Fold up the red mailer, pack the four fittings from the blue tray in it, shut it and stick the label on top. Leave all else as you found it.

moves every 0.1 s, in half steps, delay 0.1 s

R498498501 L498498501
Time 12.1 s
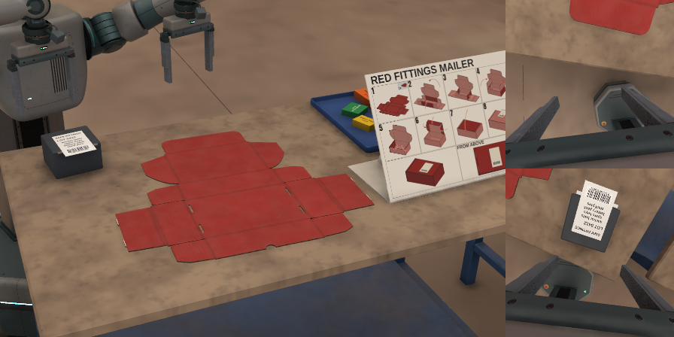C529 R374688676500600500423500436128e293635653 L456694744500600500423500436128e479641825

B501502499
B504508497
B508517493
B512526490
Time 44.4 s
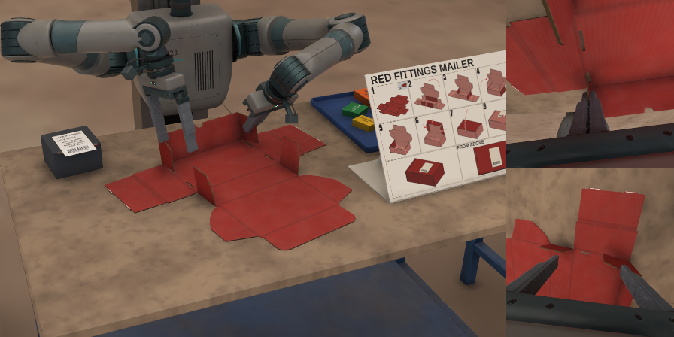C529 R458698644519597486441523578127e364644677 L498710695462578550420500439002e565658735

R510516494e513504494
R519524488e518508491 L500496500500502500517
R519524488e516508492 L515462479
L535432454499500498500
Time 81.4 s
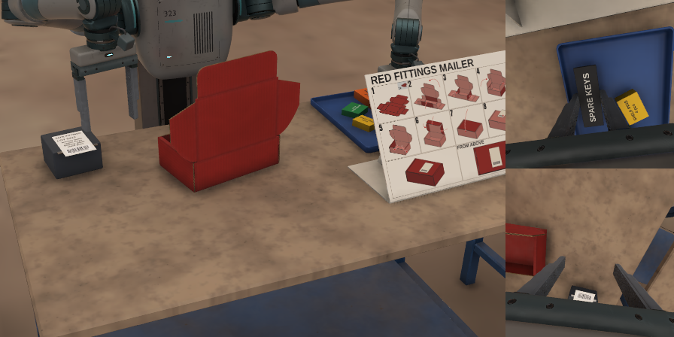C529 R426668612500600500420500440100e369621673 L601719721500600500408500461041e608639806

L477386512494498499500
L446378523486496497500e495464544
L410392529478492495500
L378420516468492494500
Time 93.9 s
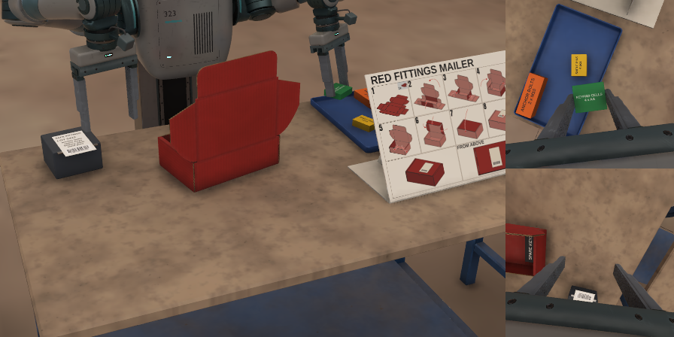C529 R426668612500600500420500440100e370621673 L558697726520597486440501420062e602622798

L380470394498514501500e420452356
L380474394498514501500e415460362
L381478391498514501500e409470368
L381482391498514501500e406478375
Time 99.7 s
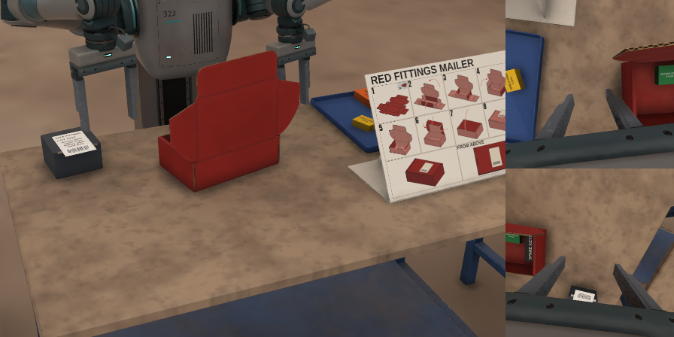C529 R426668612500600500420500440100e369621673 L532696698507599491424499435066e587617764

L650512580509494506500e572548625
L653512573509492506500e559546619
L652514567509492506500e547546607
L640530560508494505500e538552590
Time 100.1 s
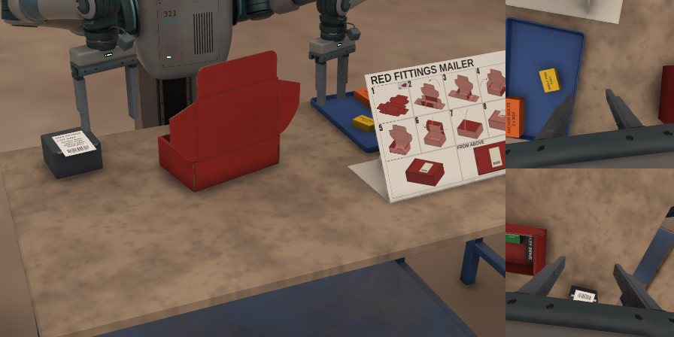C529 R426668612500600500420500440100e369621673 L557698712503600495426499432066e601626787

L621546549507496503500e529548572
L580542532506498501500e516536537
L539524516
hold
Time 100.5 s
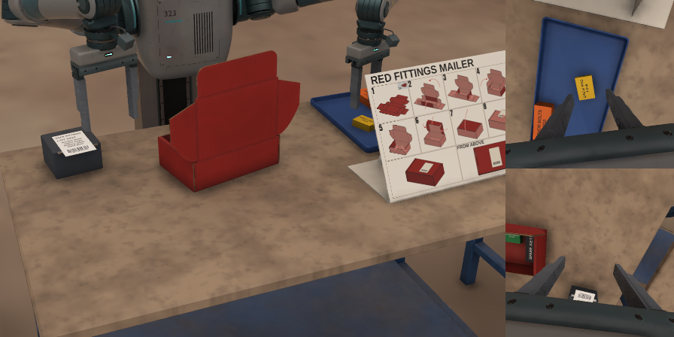C529 R426668612500600500420500440100e369621673 L579704720499600499428499430066e606634802

hold
L498496501
L499502503
L498522501499498498500
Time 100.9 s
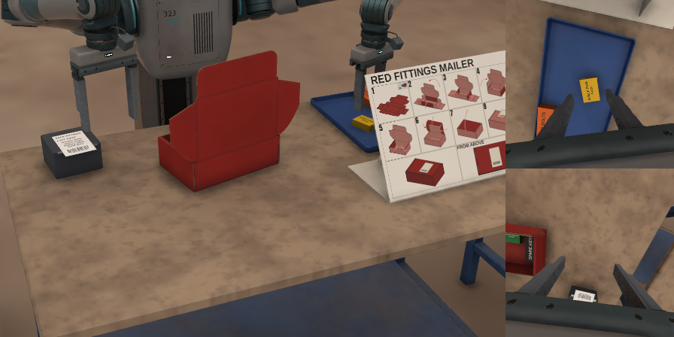C529 R426668612500600500420500440100e369621673 L580705721500600500428500430066e607634802

L496544500499496498500
L496556500
L498556501
L499550503
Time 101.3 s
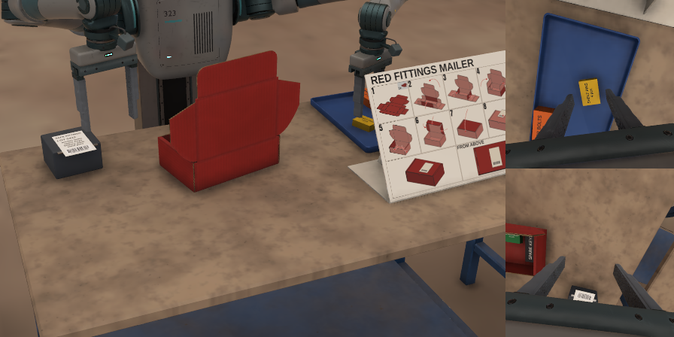C529 R426668612500600500420500440100e370621673 L580711721501600500429500429066e607637801

L499544503
L498530501
L498514501500500500494
L498502501
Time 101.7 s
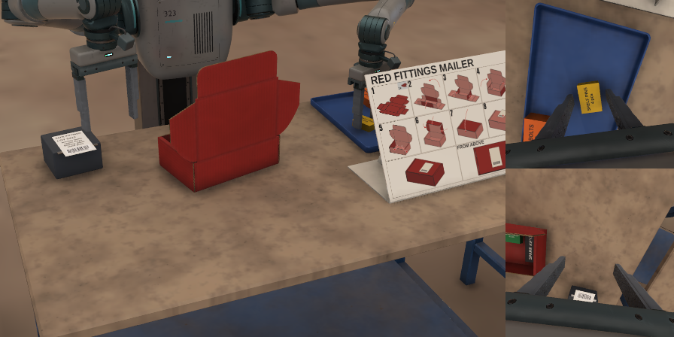C529 R426668612500600500420500440100e369621673 L580719721500600500430500429066e608640801

L498498501500500500494
hold
L498498501500500500494
hold
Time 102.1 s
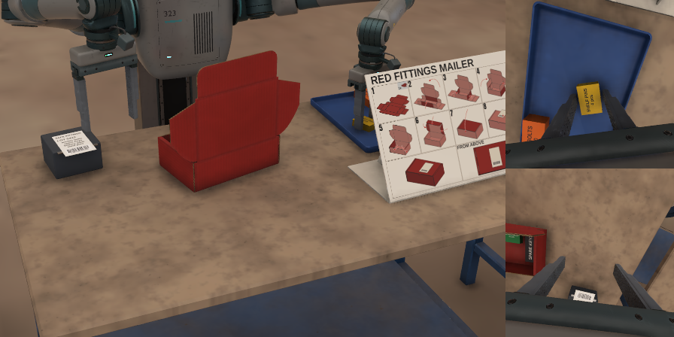C529 R426668612500600500420500440100e369621673 L580720721500600500430500429054e608641801

L498498501500500500494
hold
L499498503500500500495
hold
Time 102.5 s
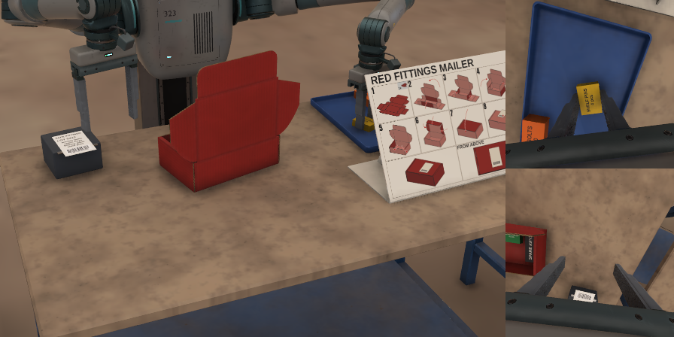C529 R426668612500600500420500440100e369621673 L580720721500600500430500429042e608641800

hold
hold
L498494501
L498484501e497488495
L496464500e495480496
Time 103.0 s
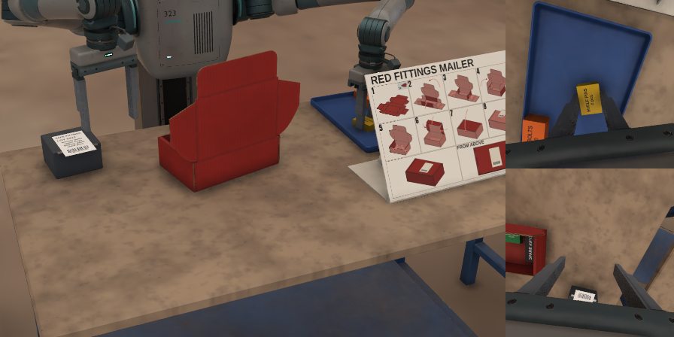C529 R426668612500600500420500440100e369621673 L580719721500600500430500429041e608641801

L484424494e491464489
L463390486e485450476
L422390467500502500500e474440445
L384414453500506500500e463438412
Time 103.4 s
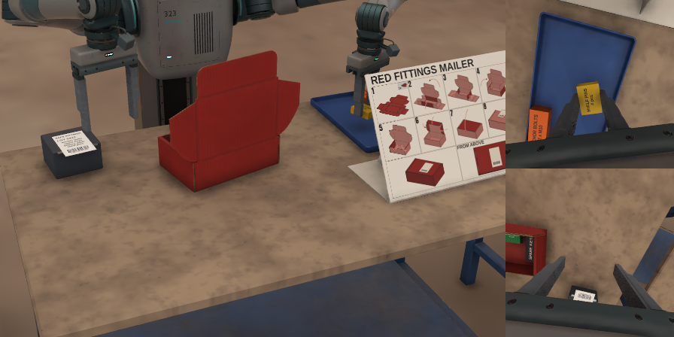C529 R426668612500600500420500440100e370621673 L577707719500600500430500429041e607636800

L357442439e452442388
L348454433500508500500e441442378
L344462434
L345464435498508501500
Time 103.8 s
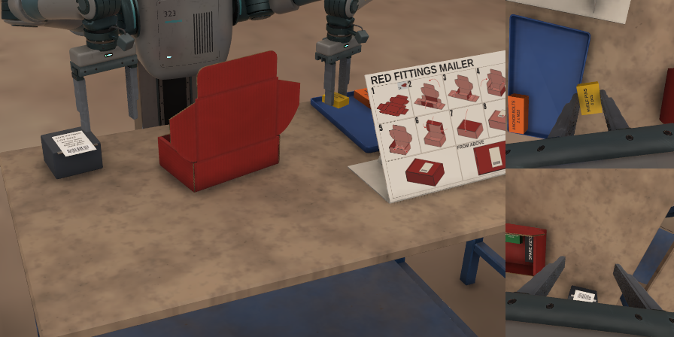C529 R426668612500600500420500440100e370621673 L554696709501600500427501431041e599625784

L345470435498506501500
L344474434498508501500e408466378
L344480434e398468380
L344484434498508501500e391474385
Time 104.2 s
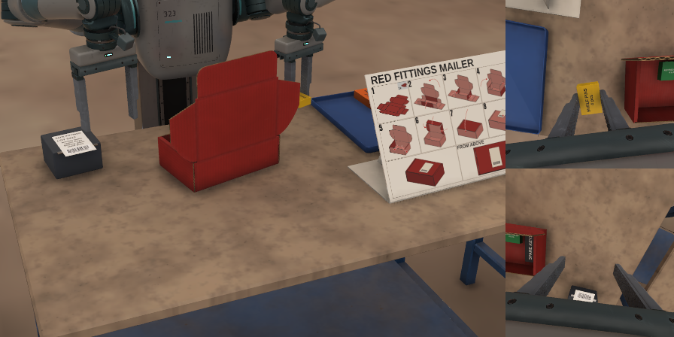C529 R426668612500600500420500440100e369621673 L527692697501600500425501434041e586617763

L344488434e384482389
L344492434499508503500e381492396
L344496434499506503500e372498399
L347504434498508501500e369508406
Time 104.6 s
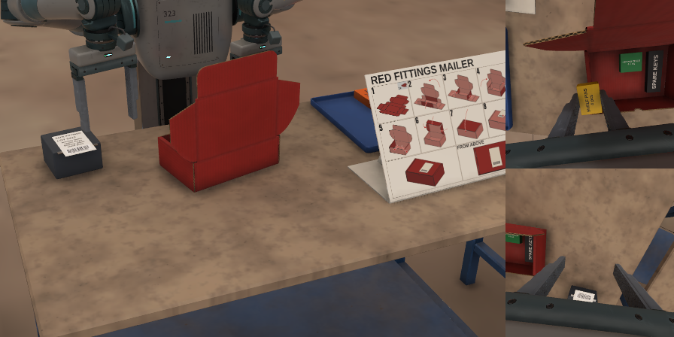C529 R426668612500600500420500440100e369620673 L501690685501600500422501437041e566613744

L361526434498506501500e376524413
L386546437498506501500
L430542457
hold
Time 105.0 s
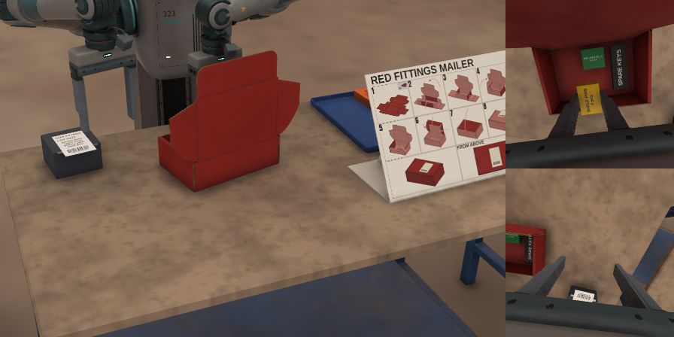C529 R425668612500600500420500440100e369620673 L478695674501600501420501440041e545615728

hold
L504498502
hold
L501506502
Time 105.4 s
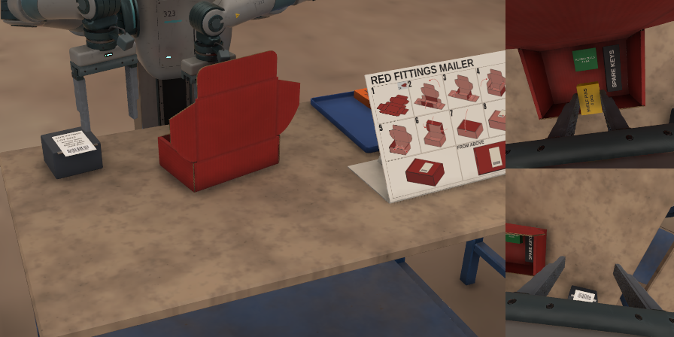C529 R426668612500600500420500440100e369620673 L476696672500600500420500441041e541617726

L502540503
L503578505
L503604505e506558480
L502606503e500558478
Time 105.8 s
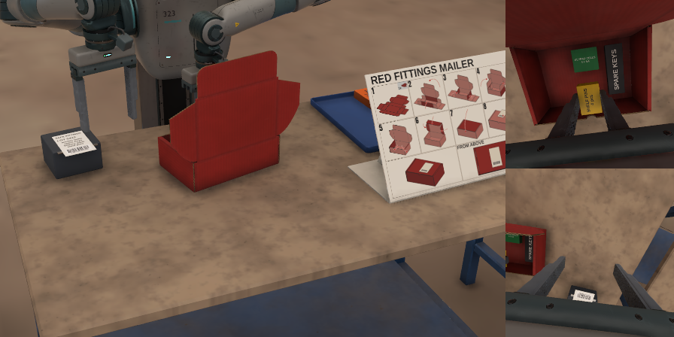C529 R425668612500600500420500440100e369620673 L476704672500600500420500441041e541621725

L502586503e498548482
L500562504e500536488
L501532502
L501514502498500501510
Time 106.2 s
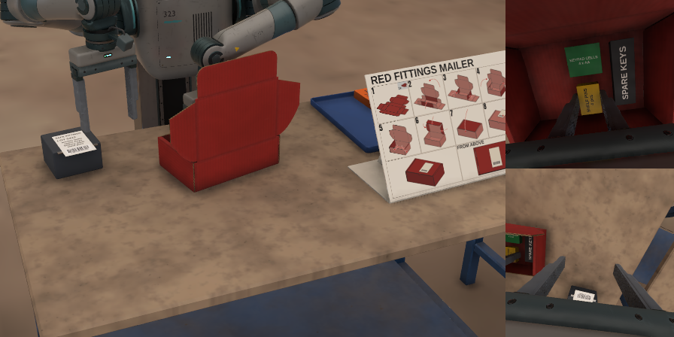C529 R426668612500600500420500440100e369620673 L476719672500600500420500441041e542629722

L501502502498500501508
L502498503
L502496503500500500500
L501496502
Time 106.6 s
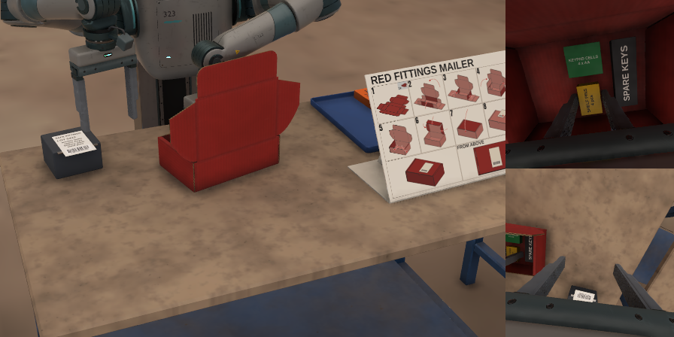C529 R426668612500600500420500440100e369620673 L476720672500600500420500441049e542630722

hold
hold
hold
L498442508
L497388514
